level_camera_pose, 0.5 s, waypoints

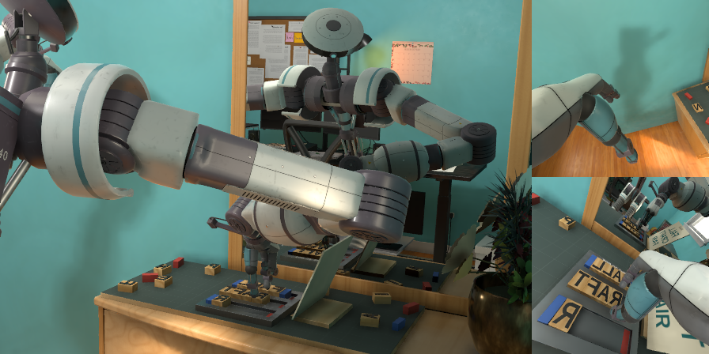R 5 577 1638, 1 100 1, 46 -1 89, 29, tips 21 23 153, 22 91 155, 9 54 85. L -597 164 1882, 0 100 0, -25 0 -97, 119, tips 22 14 152, 30 -130 154, 6 -130 154. Camera 649, 1 17 98, 100 -3 0
R501644660501600501546499589029t500500500i500500500m500500500 L351541721500600500475500403119t500500500i500500500m500500500

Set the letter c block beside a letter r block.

R502642660501600500548499587034t500496500i499506500m499501508
